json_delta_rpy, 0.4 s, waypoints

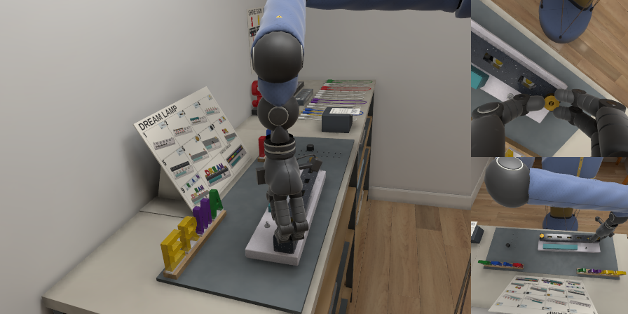R 560 201 935, -1 0 -100, -54 84 1, 13, tips 0 -19 158, 15 17 160, -15 17 160. Base. Camera 372 836 1392, 37 -84 -39, -92 -37 -9

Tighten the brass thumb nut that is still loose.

{"arm": {"position": {"x": -1.6, "y": 1.0, "z": 1.1}, "rotation": {"roll": -0.3, "pitch": -0.1, "yaw": -45.7}, "grip": 0.00, "thumb": {"thumb_x": 0.0, "thumb_y": 8.0, "thumb_z": -4.3}, "index": {"index_x": 0.0, "index_y": -7.8, "index_z": -3.6}, "middle": {"middle_x": 0.0, "middle_y": -6.7, "middle_z": -3.5}}, "base": {"forward": 0.0, "left": 0.1, "turn_left": 0.0}}
